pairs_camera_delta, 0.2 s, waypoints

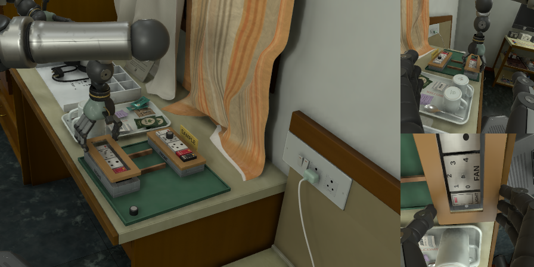R -307 19 1559, -11 85 51, -84 20 -51, 85, tips 0 -53 145, 23 50 147, 0 50 147, -23 49 147. L -475 -333 1720, 64 50 -59, -74 20 -64, 126, tips 0 76 145, 23 -74 147, 0 -74 147, -23 -74 147. Camera 927, 8 -85 -52

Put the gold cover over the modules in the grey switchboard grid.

R: position x=+0 y=+7 z=+4 rotation rx=+0.7 ry=+0.1 rz=-0.1 grip=-15 thumb thumb_x=+0 thumb_y=+38 thumb_z=-6 index index_x=+0 index_y=-20 index_z=-1 middle middle_x=+0 middle_y=-21 middle_z=-1 ring ring_x=+0 ring_y=-22 ring_z=-1 | L: position x=+0 y=+0 z=+0
